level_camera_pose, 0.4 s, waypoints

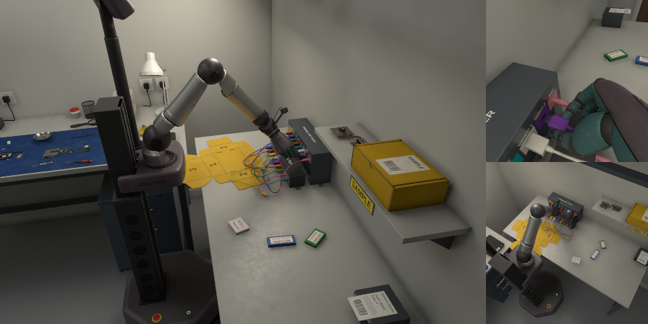R 218 838 1397, 60 78 17, 26 1 -97, 7, tips 15 32 125, 16 63 125, 6 44 65, -10 43 58, -21 41 53. Base. Camera 1819, -2 53 85, 100 4 0
R554710599560578517526501403007t500500500i500500500m500500500r500500500l500500500 B500500500

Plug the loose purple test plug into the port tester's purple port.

R557710599558579519527504404000t501506499i501493498
